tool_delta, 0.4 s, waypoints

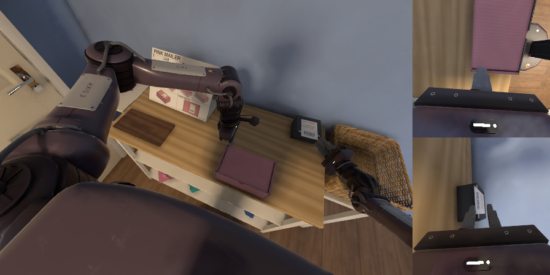R 520 602 383, -23 17 96, 6 -98 19, 24. L 104 554 356, 16 98 -7, -41 0 -91, 0. Base. Camera 700, 0 82 57, 100 0 0

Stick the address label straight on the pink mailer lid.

R500493503500500501500 L500501500500500500501 B500500500
